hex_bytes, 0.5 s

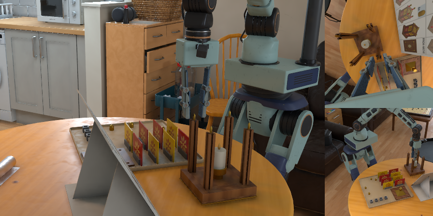R 91 324 1072, 0 100 0, -95 0 -32, 32. Base. Camera 535, 1 29 96, 100 -2 0

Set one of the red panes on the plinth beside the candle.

55274F7987FD8087FED68800800800
